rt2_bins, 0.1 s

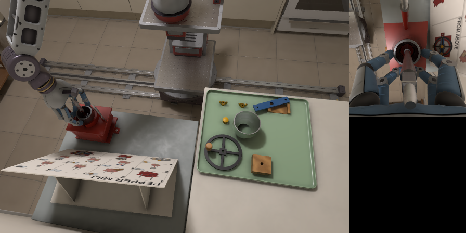R 791 -230 126, 3 22 -97, 100 -2 2, 56, tips 18 -36 146, 18 36 147, -18 6 139, -18 -6 139. Base. Camera 1119 217 832, -45 -14 -88, -17 98 -7

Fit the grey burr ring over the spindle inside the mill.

0 128 128 126 128 128 128 172 128 128 128 128 128 128 128 128 128 128 128 128 128 128 128
